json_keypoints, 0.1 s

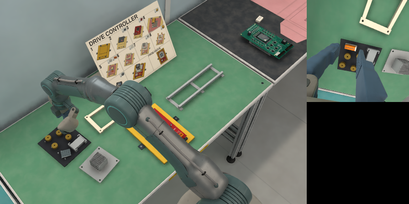R 708 178 84, 0 0 -100, -99 -14 0, 48. Base. Camera -120 407 1273, 46 -38 -80, -63 -78 1
{"arm": {"points": [707.1, 178.5, 204.2, 741.2, 182.7, 84.2, 673.9, 173.3, 84.1]}, "base": [0.0, 0.0, 0.000]}

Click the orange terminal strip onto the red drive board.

{"arm": {"points": [709.5, 180.9, 204.6, 743.8, 187.6, 84.9, 677.1, 174.7, 84.4]}}
